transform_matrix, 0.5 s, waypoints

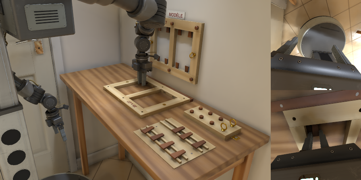R 537 -47 818, 0 0 -100, -2 -100 0, 21. L 139 172 540, 11 -15 -98, 0 -99 15, 110. Base. Camera -198 -891 1270, 58 71 -41, 77 -63 0
right matrix: 1.000 -0.016 -0.002 0.537 -0.016 -1.000 0.000 -0.047 -0.002 0.000 -1.000 0.818; gripper: 0.021
left matrix: 0.994 -0.002 0.108 0.139 0.013 -0.989 -0.146 0.172 0.108 0.146 -0.983 0.540; gripper: 0.110
base: 0.000 0.000 0.000

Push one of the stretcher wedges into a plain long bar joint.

right matrix: 1.000 -0.013 0.001 0.551 -0.013 -1.000 -0.004 -0.048 0.001 0.004 -1.000 0.818; gripper: 0.020
left matrix: 0.994 -0.002 0.108 0.139 0.013 -0.989 -0.145 0.172 0.108 0.146 -0.983 0.540
base: 0.001 0.000 0.000
